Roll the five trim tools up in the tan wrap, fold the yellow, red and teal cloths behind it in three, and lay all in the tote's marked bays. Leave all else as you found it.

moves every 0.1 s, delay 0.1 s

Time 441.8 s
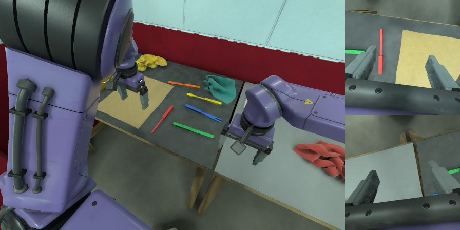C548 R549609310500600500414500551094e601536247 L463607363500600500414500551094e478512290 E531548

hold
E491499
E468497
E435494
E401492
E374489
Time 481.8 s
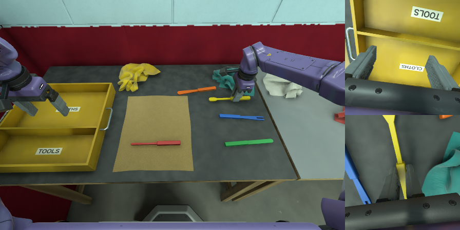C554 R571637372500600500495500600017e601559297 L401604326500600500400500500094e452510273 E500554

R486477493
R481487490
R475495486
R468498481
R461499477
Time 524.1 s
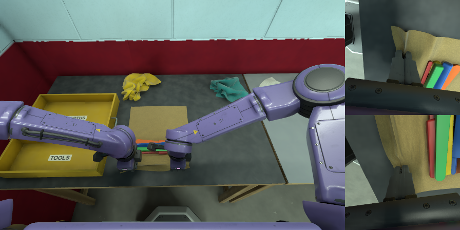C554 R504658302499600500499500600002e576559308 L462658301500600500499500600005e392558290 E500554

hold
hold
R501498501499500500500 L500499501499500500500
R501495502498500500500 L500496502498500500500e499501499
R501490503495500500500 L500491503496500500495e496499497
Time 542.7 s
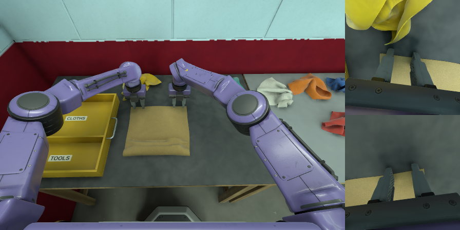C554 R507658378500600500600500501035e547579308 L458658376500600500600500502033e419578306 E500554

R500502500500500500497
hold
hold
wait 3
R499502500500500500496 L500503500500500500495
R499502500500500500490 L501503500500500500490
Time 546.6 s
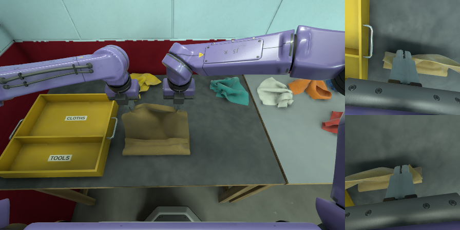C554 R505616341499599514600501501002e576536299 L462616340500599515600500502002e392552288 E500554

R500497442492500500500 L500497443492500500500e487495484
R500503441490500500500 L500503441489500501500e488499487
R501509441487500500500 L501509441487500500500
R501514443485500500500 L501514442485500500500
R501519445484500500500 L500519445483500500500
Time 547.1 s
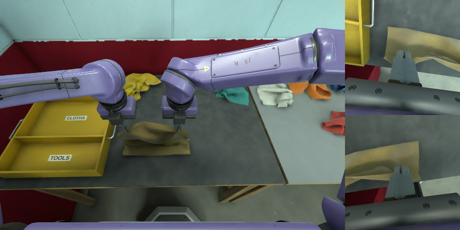C554 R505615319499600503600501501002e581532296 L462615318500600503600500502002e387550282 E500554

R500524448483500500500 L500524448483500500500
R500529453484500499500 L500529453483500500500
R500533458484500500500 L501533457484500500500
R500536464485500500500 L500536463485500500500e500519507
R500537468486500500500 L500537468487500500500e501521508
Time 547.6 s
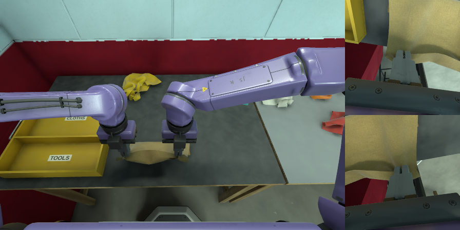C554 R505625300500598482600500501002e582538299 L462626299500598482600500502002e385553281 E500554

R500538474489500500500 L500537474489500500500
R500537479492500500500 L500537479491500500500
R500536486495500500500 L500536486
R500535491e491518509 L500536491
R500534495e490516508 L500534495
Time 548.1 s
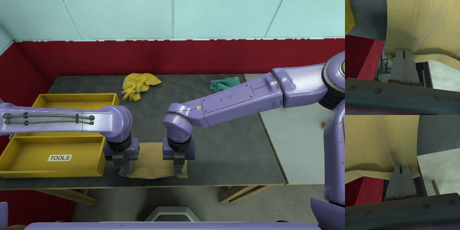C554 R505640291500595469600500501002e580548304 L462640290500595469600500502002e386561285 E500554

R500533497e491515507 L500532497
R500527498e492512505 L500527498
R500521499 L500521498
L500513499
hold
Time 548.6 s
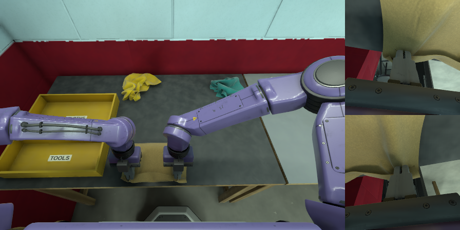C554 R505651290500595468600500501002e576554306 L462651289500595468600500502002e387566287 E500554

R500502500
hold
hold
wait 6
R500502500500500500510 L500501500500500500510
R501503500500500500523 L500503500500500500523
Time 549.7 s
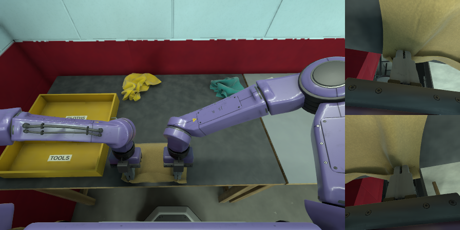C554 R505652290500595469600500501002e576555307 L462652289500595469600500502002e387567287 E500554

R501505501 L499505501
R502504501500500500507 L499504501500500500507
R503496503 L498496503
R504486505501500500508 L498485505501500500508
R505476508 L498476508e493490493
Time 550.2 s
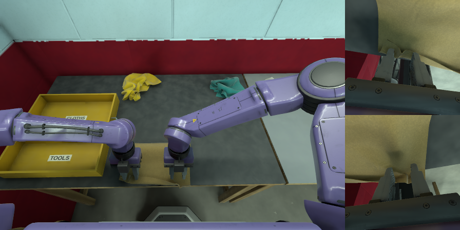C554 R505653290500595469600500501032e576555307 L462653290500595469600500502032e387567287 E500554

R506472509502500500500 L499472509502500500503
R507475510502499500500 L499477510502500500500
R509481511502499500500 L500484510502499500503
R511487512502497500500 L502489510502497500500
R512490513502495501500 L502492510502495501503
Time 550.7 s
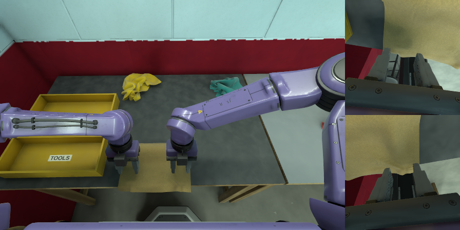C554 R508644294500596471600500502040e580550304 L461645293501596471600500502046e386564285 E500554

R514491514502493501500 L503493510503493501500
R516491515503491501503 L504494510503491502503
R518491515503489501500 L505494510503489502500
R519492515503487502500 L505495510503487502503
R520492516503485502500 L506495510503485502500
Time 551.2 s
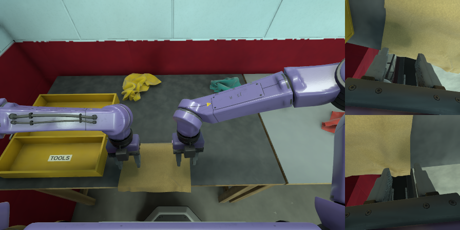C554 R513641299501597474599502511043e585547302 L462642297502597474599501511052e386562286 E500554

R521492517503484502500 L506495510503484502503
R523493517504482502500 L507495510503482503500
R524493517504481502500 L507495511503481503503e504495503
R524494517504479503500 L507495511503479503500
R525493518503478503500 L507496511503478503503
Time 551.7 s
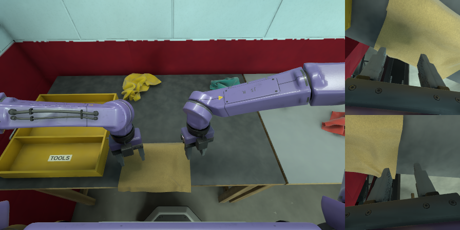C554 R522638306503598479594504533043e591544298 L465640301504598479594504533061e388559287 E500554

R525494518503477503500 L508496511504477503500
R525494518503477503503 L508497511504477503503
R526495518504476503500 L508496510504476503500
R526495518504475503500 L508497510503476503503
R525495518504475503500 L508497510503475503500e507491504
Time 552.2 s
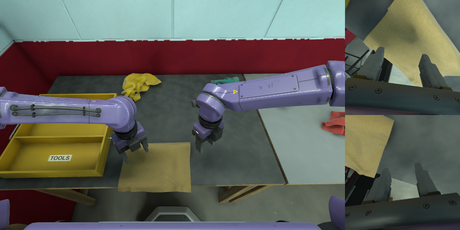C554 R531635313505599484580506560046e598542293 L468639305505599485580505560067e390556288 E500554

R525495517504475503500 L508497510503475503503e509492505
R525495517504475503500 L507497510504475503500e508492504
R525496516503475503500 L507497510504475503503e511491505
R524496516503476503500 L507498509503476503500e511490505
R523497516503477502500 L507498508503477503503e512488505
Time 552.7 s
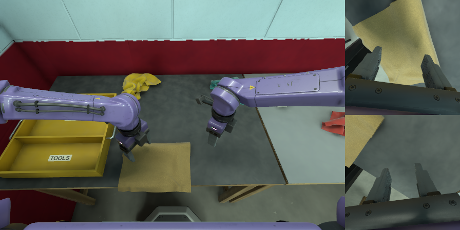C554 R541633320504600491555505583046e604541288 L471637309505599491555505583076e394552290 E500554

R522497515503478502500 L507498508503478503500e512489505
R521497515503479502500 L506498507503479503503e512490505
R520497513503480502500 L506498507502480503500
R518497512503481502503 L506498506502482502503
R517498511502483502500 L505499506502483502500
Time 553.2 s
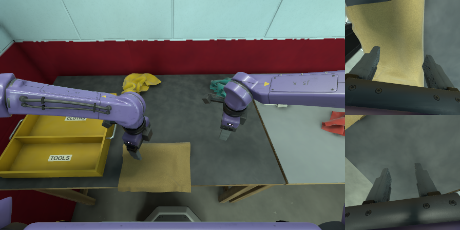C554 R549632325503600496528503596046e610542283 L473637312503600496528503596082e398548292 E500554

R516498510502485502500 L505499505502485502503
R514498509502486502500 L504499505502486502500
R513498508502488501500 L504499504501488501503
R511499507501490501500 L503499503501490501500
R509499506501492501500 L502499503501492501503
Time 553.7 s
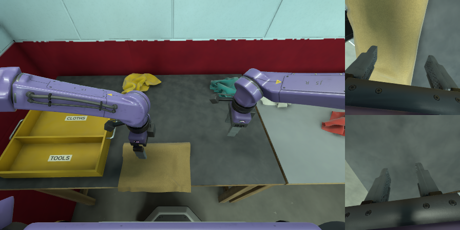C554 R555632329500600499507501600049e613543280 L475636314501600499507501600091e402545293 E500554

R506499504501494501500 L502499502501494501500
R504499503 L501500502
R502500501500498500500 L501500501
L500500500500499500500
R500500500 L500500500
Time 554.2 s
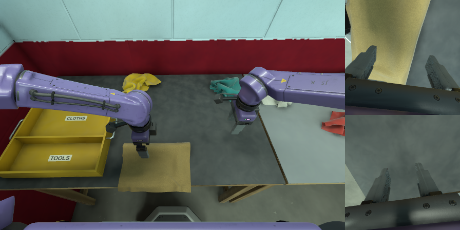C554 R558631331499600500499500600049e615543279 L476636315500600500499500600094e404543294 E500554

hold
hold
L504505500
L509510500e508507508
L515519501e516512514
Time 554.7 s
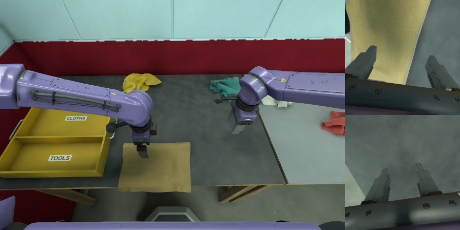C554 R558631331500600500499500600049e615543279 L476637315500600500498500600094e405543294 E500554

L519525501e521515517
L519530502e523516517
L517531501e521517516
L511529501
L506526500
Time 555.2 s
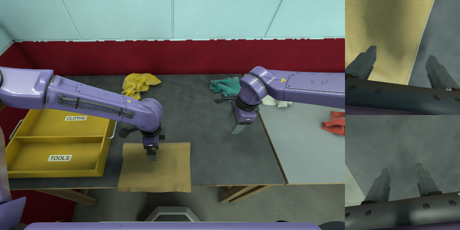C554 R558631331500600500499500600049e615543279 L483647316500600500499500600094e412548300 E500554

L502524499
L500522499
L500519500
L500515500
hold
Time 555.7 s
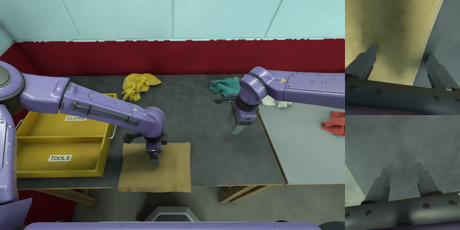C554 R558631331500600500499500600049e615543279 L484656316500600500499500600094e416553303 E500554

hold
hold
hold
L500500500500500500495
hold
L500500500500500500495
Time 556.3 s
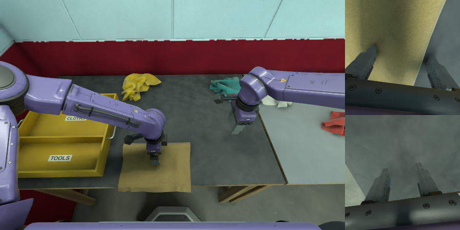C554 R558631331500600500499500600049e615543279 L484658316500600500499500600089e416555303 E500554

hold
L500500500500500500495
hold
L500500500500500500495
hold
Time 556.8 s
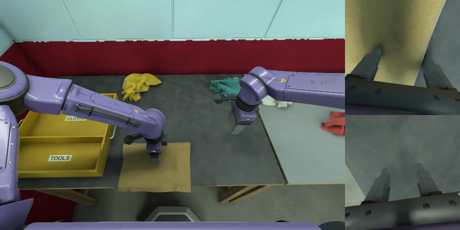C554 R558631331500600500499500600049e615543279 L484658316500600500498500600079e416555303 E500554

L500500500500500500495
hold
L500500499500500500496
hold
hold
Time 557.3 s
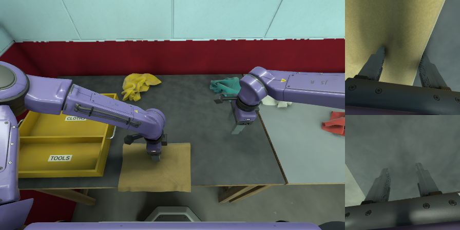C554 R558631331500600500499500600049e615543279 L484658316500600500498500600065e416555303 E500554

hold
L500499500500500500495
hold
L500500500500500500497
hold
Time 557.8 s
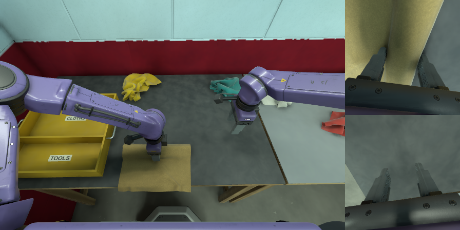C554 R558631331500600500499500600049e615543279 L484658316500600500498500600060e416555303 E500554

hold
hold
hold
hold
hold
hold
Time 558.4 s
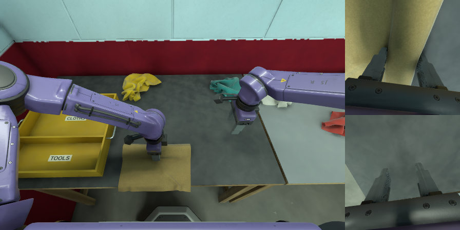C554 R558631331500600500499500600049e615543279 L484658316500600500498500600057e416555303 E500554

hold
hold
hold
hold
hold
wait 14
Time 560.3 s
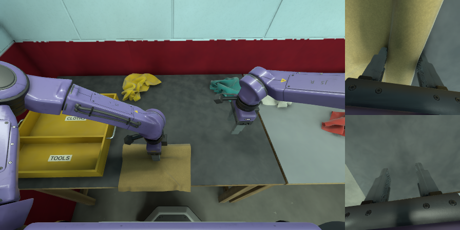C554 R558631331500600500499500600049e615543279 L484658316500600500498500600057e416555303 E500554

hold
hold
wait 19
L500499500500500500495
hold
L500499500500500500495
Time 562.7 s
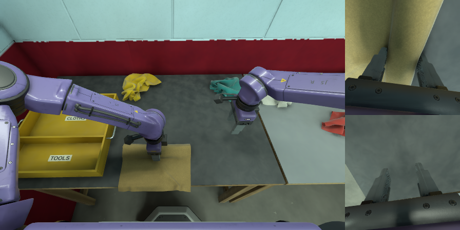C554 R558631331500600500499500600049e615543279 L484658316500600500498500600057e416555303 E500554

L499500500500500500495
hold
hold
L500500500
L500500500500500500505
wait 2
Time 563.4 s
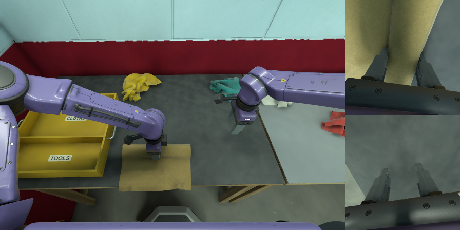C554 R558631331500600500499500600049e615543279 L484658316500600500498500600052e416555303 E500554

hold
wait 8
L500499500
L500497501
L500494501499500500500e497502499
L500489503498500500500
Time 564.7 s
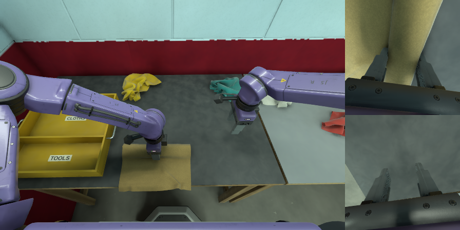C554 R558631331500600500499500600049e615543279 L484657316500600500498500600051e416554303 E500554

L500484504497500500495
L500481506496500500500
L500485505497500500495
hold
L500496501499500500495
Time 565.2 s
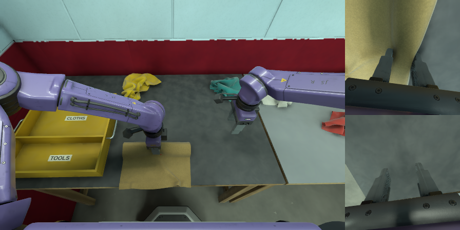C554 R558631331500600500499500600049e615543279 L484652318500600496498504600037e415553302 E500554

hold
L500500499500500500495
hold
L500500499500500500495
L500500500
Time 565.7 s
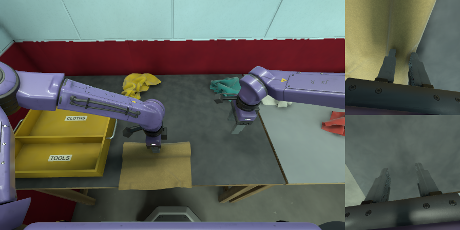C554 R558631331500600500499500600049e615543279 L484651318500600496499504600022e414553302 E500554

L500499500500500500495
hold
L500500500500500500495
L500499500501500500523
L501497499502500500500
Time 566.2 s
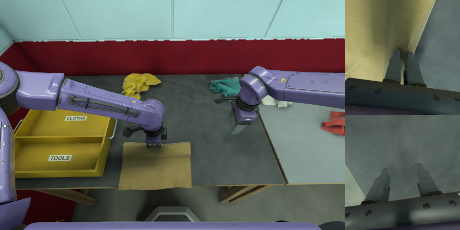C554 R558631331500600500499500600049e615543279 L484651318500600496499504600012e415552302 E500554

L503494498503500500540
L504493497504500500519
L508494497503500500519
L514497496
L518500496501500500515
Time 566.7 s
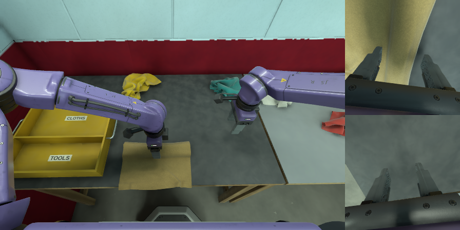C554 R558631331500600500499500600049e615543279 L485649317500600499499501600075e415550302 E500554

L520503497
L517506497
L511510498e509508505
L505514499
L501519500
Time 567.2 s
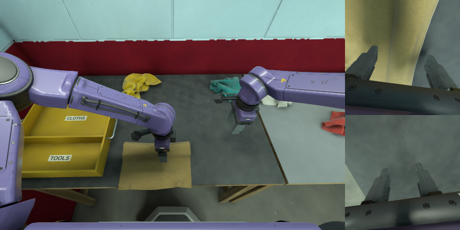C554 R558631331500600500499500600049e615543279 L491650316500600500498500600090e422550304 E500554

L500520500
L500518500
L500513500
hold
hold
